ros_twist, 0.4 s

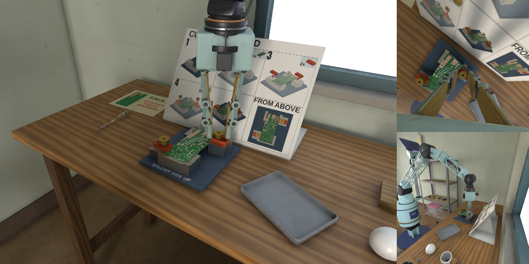R 942 65 82, -1 0 -100, 50 -87 0, 34. Camera 388 -218 440, 73 45 -51, 54 -84 1

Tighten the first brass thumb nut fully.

twist: {linear: {x: 0.000, y: -0.001, z: 0.001}, angular: {x: 0.00, y: 0.01, z: 1.54}}
gripper: {position: 0.034}
